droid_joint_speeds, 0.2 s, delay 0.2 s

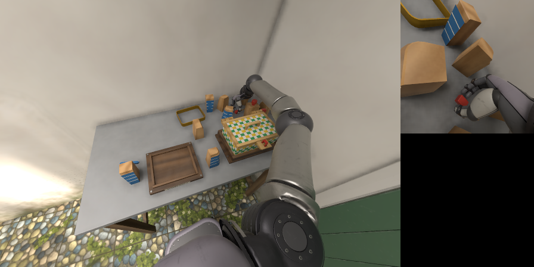R joints 96 59 69 46 -71 -61 -17, 557 -476 817, -27 0 -96, 96 0 -27, 24, tips 12 21 105, 20 57 105, 5 58 105, -9 34 55. Torso joints 669. Base. Head -26 51. Camera 120 -35 1336, 56 -27 -78, -43 -90 0

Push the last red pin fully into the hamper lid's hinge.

[0.18, 0.24, -0.22, 0.54, -0.47, 0.45, 0.97, 0.69, 0.000, 0.000, 0.000, 0.000, 0.000, 0.000, 0.000, 0.000, 0.000, 0.000, 0.000, 0.000, 0.000, 0.000, 0.000, 0.00, 0.00, 0.00]
